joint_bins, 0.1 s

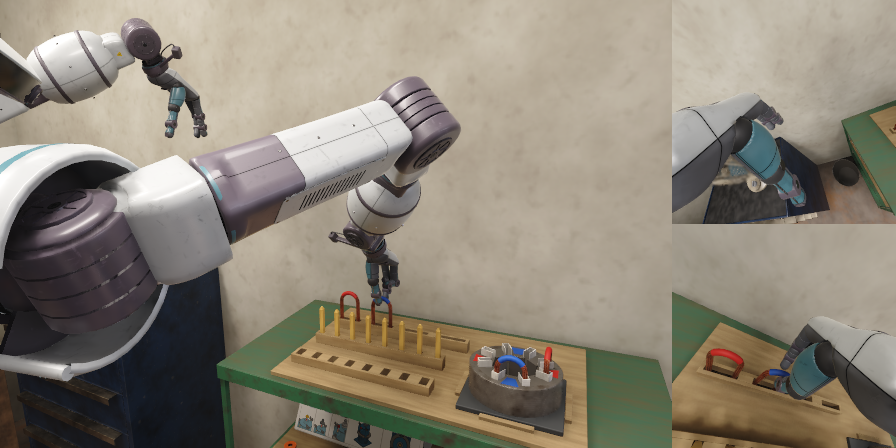R joints -51 141 37 86 68 -40 84, 857 -350 125, 0 1 -100, 94 -35 0, 6, tips 22 40 153, 23 78 155, 9 54 92. L joints 129 41 -81 88 -100 90 -134, 772 180 592, 0 0 -100, -100 0 0, 119, tips 21 14 152, 30 -130 154, 6 -130 154. Torso joints 528. Base. Camera -310 -596 582, 93 30 -20, 30 -95 -3

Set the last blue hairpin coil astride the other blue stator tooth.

128 128 128 128 128 128 128 0 128 129 128 128 128 128 128 128 128 128 128 128 128 128 128 128 255 128 128 128 128 128 128 128 128 128 128 128 128 128
